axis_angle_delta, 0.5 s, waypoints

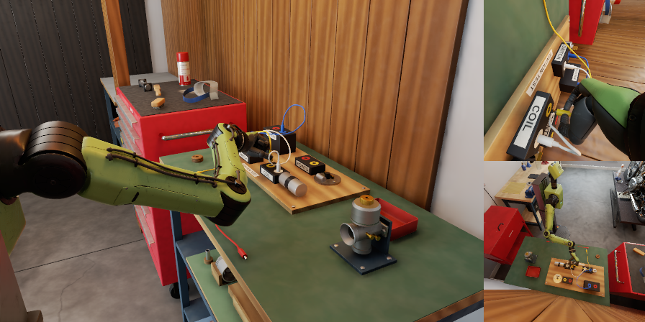R 500 -692 77, -15 -86 -49, 98 -18 2, 0, tips 17 36 106, 19 58 108, 6 45 63, -10 43 55. Base. Camera -553 -326 518, 90 -22 -38, -25 -97 -3

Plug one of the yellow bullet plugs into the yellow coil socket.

position: -0.1 -0.1 -0.9; rotation: 0.54 -0.68 -0.50 4.0; gripper: 0.0; thumb: 0.2 0.5 -0.3; index: 0.1 -0.5 -0.3; middle: 0.0 0.0 0.1; ring: 0.0 -0.1 0.0
base: 0.0 0.0 0.0
